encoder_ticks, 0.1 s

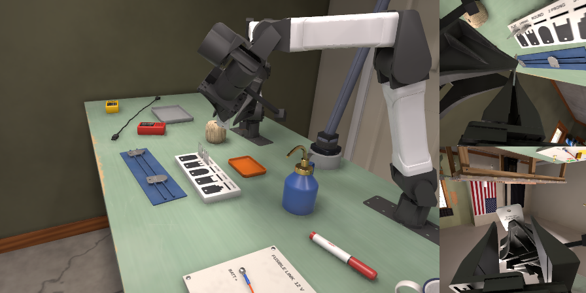R joints 50 -25 143 -16 110 -9, 346 -56 188, 85 49 -20, -52 82 -22, 54. L joints 36 21 74 51 52 -4, 357 -45 191, -1 -76 -66, 78 40 -48, 1. Camera 748 534 423, -50 -76 -40, -84 54 3
2622,1766,3679,1863,3303,1949,54,2460,2285,2891,2632,2639,2008,1

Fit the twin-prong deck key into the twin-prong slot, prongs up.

2623,1759,3680,1863,3307,1949,54,2460,2285,2891,2632,2639,2008,0
